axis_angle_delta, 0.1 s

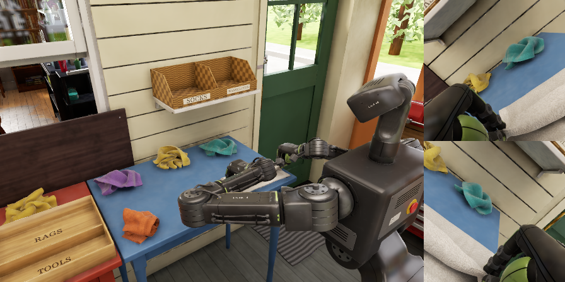R 459 -93 850, 36 0 -93, 93 0 36, 0, tips 15 32 124, 21 47 125, 7 45 124, -13 47 121, -28 49 109. L 467 140 853, 37 1 -93, -93 -1 -37, 0, tips 15 -37 125, 22 -49 125, 5 -49 126, -13 -47 122, -28 -49 110. Base. Camera -293 742 1536, 75 -48 -46, -55 -84 -2

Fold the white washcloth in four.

right position: -0.1 -0.1 -0.1; rotation: -0.51 0.86 0.11 0.1; thumb: 0.3 3.1 -1.3; index: -0.2 -1.7 -0.8; middle: -0.2 -0.7 -0.4; ring: 0.0 0.0 0.0; little: 0.0 0.0 0.0
left position: -0.2 0.0 -0.1; rotation: 0.59 -0.37 -0.72 0.1; thumb: 0.4 -3.5 -1.7; index: -0.4 1.8 -0.8; middle: 0.0 0.9 -0.5; ring: 0.0 0.0 0.0; little: 0.0 0.0 0.0
base: 0.0 0.0 0.0
